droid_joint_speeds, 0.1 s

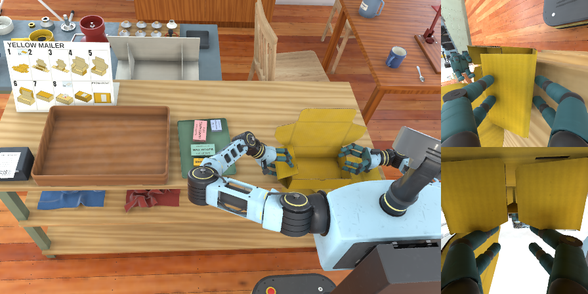R joints 15 40 -29 83 -47 71 -8, 445 -108 100, 3 100 -4, -100 3 2, 45, tips 19 -31 131, 19 31 130, -19 31 131, -19 -31 131. L joints 65 63 -89 101 -54 50 101, 437 142 78, -2 -76 -65, 2 65 -76, 60, tips 19 38 131, 19 -38 131, -19 -39 131, -19 38 131. Torso joints 700. Base. Camera -372 525 1275, 60 -10 -79, -7 -99 7

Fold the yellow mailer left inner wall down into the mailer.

[0.00, 0.00, 0.00, 0.00, 0.00, 0.00, 0.00, 0.56, 0.000, 0.000, 0.000, 0.000, 0.002, 0.009, 0.000, 0.000, 0.000, 0.000, 0.000, 0.000, -0.10, -0.05, 0.04, 0.00, 0.12, -0.10, -0.14, 0.46, 0.000, 0.000, 0.000, 0.000, 0.000, 0.000, 0.000, 0.000, 0.000, 0.000, 0.000, 0.000, 0.000, 0.000, 0.000, 0.00]
